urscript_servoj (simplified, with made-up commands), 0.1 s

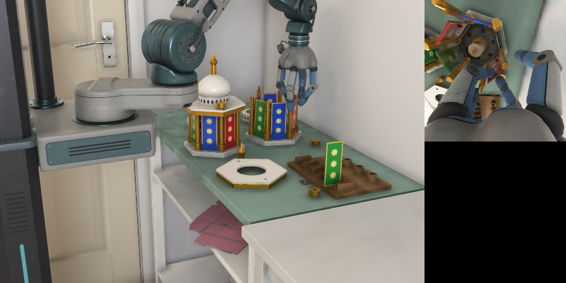R joints 21 -42 39 85 0 56 64, 634 105 883, 0 0 -100, 73 -68 0, 8, tips 0 -14 158, 64 0 158, 0 13 158, -64 0 157. Torso joints 583. Base. Camera -173 -1286 1304, 34 88 -33, 93 -37 -1
servoj([0.3632, -0.7352, 0.6827, 1.4855, -0.0008, 0.9777, 1.1222])
rq_move(242)
set_thumb([0.000, -0.014, 0.158])
set_index([0.064, 0.000, 0.158])
set_middle([0.000, 0.013, 0.158])
set_ring([-0.064, 0.000, 0.157])
set_torso([0.583])
set_base([0.000, 0.000, 0.0000])

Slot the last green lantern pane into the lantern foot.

servoj([0.3623, -0.7344, 0.6777, 1.4844, -0.0004, 0.9835, 1.1222])
set_middle([0.000, 0.014, 0.158])
set_ring([-0.063, 0.000, 0.157])
set_base([0.000, 0.000, -0.0003])
